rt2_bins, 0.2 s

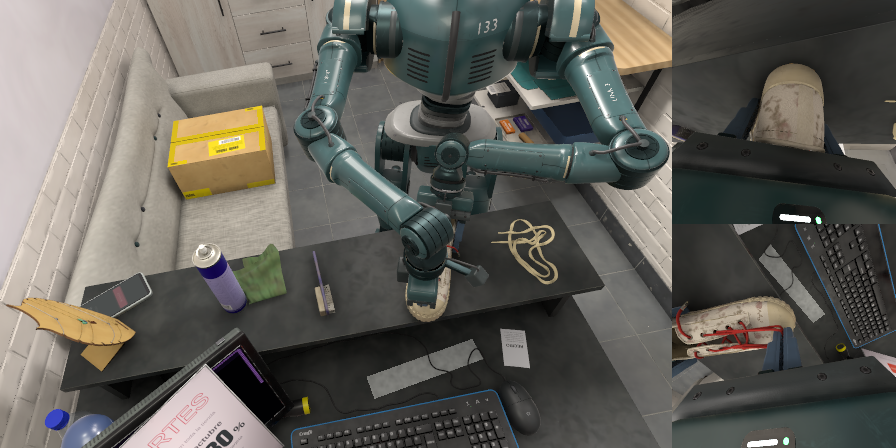R 567 -8 70, -2 4 -100, 100 -1 -2, 2. L 403 15 22, 43 -3 -90, 8 100 0, 67. Base. Camera 951 -30 785, -59 -19 -79, -20 98 -9

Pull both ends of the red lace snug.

0 124 128 129 128 129 109 255 128 128 128 128 128 128 122 128 128 128
